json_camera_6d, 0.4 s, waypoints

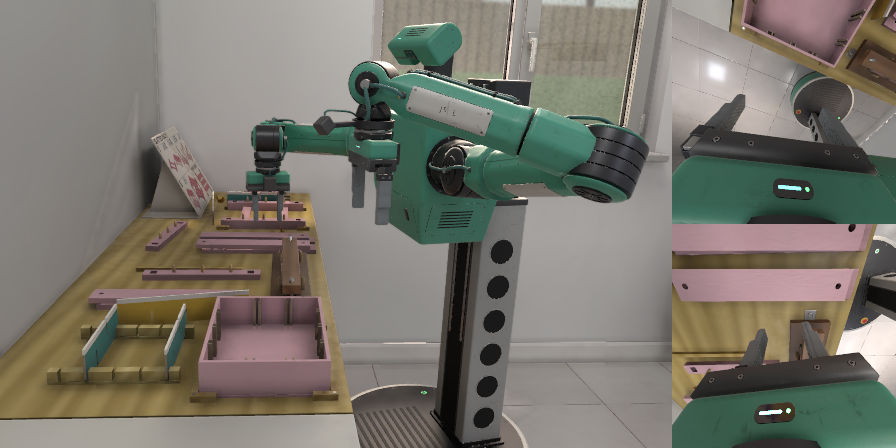R -184 -20 1607, -3 97 25, 97 -4 25, 52. L 57 -26 1022, -3 97 26, -28 -26 92, 110. Base. Camera 506, 4 -97 -25
{"right": {"position": [-0.184, -0.020, 1.607], "rotation": [-0.254, -0.245, 0.936, 0.967, -0.035, 0.253], "gripper": 0.052}, "left": {"position": [0.057, -0.026, 1.022], "rotation": [-0.958, 0.045, -0.282, -0.284, -0.255, 0.924], "gripper": 0.110}, "base": [0.000, 0.000, 0.000]}

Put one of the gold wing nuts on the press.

{"right": {"position": [-0.238, -0.059, 1.744], "rotation": [-0.369, -0.249, 0.895, 0.929, -0.066, 0.364], "gripper": 0.052}, "left": {"position": [0.057, -0.027, 1.023], "rotation": [-0.958, 0.046, -0.282, -0.284, -0.253, 0.925], "gripper": 0.110}, "base": [0.000, 0.000, 0.000]}
